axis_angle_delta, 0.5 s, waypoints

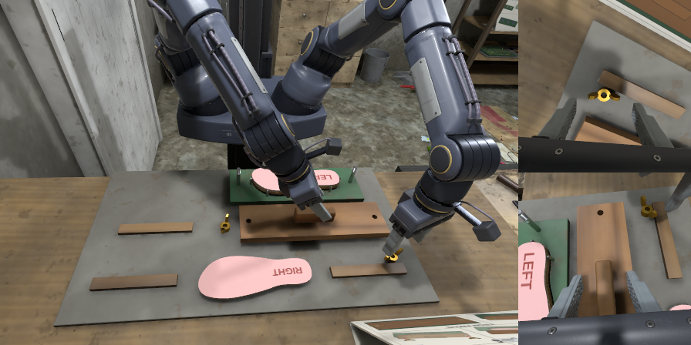R 497 115 89, 1 58 -82, 100 -1 0, 55. L 597 264 80, 0 0 -100, 34 -94 0, 70. Base. Camera 900 -87 578, -72 11 -69, 10 99 6

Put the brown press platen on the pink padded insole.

right position: 0.0 -0.8 -3.4
left position: 0.0 0.0 0.0; rotation: 1.00 -0.04 0.04 0.1
base: 0.0 0.0 0.0
